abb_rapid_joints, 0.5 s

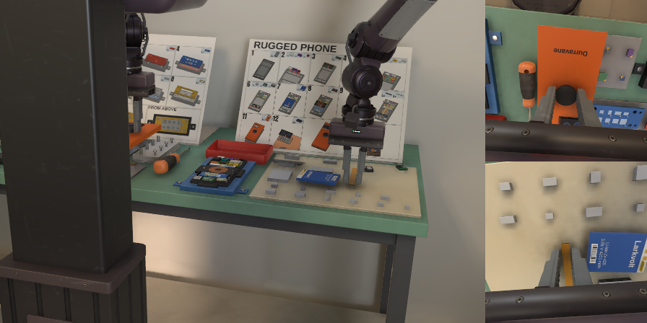R joints 61 56 -97 83 -56 -12 115, 439 -339 877, 0 0 -100, 1 100 0, 16. L joints 71 41 -100 101 -70 -19 149, 412 157 953, 0 0 -100, 0 100 0, 28. Torso joints 911. Base. Camera -723 -377 1283, 92 22 -31, 24 -97 2
T_ROB_R: MoveAbsJ [60.8,55.9,-97.3,82.7,-56.2,-11.9,114.8], vmax, fine, tool0;
T_ROB_R: g_MoveTo 15.7;
T_ROB_L: MoveAbsJ [71.2,40.7,-100.1,101.4,-70.2,-18.7,148.8], vmax, fine, tool0;
T_ROB_L: g_MoveTo 28.1;
Set_torso [911.4];
Set_base [0.0,0.0,0.0];

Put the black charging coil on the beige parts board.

T_ROB_R: MoveAbsJ [65.2,58.3,-95.3,91.9,-63.4,-13.5,121.4], vmax, fine, tool0;
T_ROB_R: g_MoveTo 55.7;
T_ROB_L: MoveAbsJ [71.2,40.8,-100.1,101.5,-70.3,-18.6,148.8], vmax, fine, tool0;
T_ROB_L: g_MoveTo 0.1;
Set_base [-0.2,0.0,0.0];
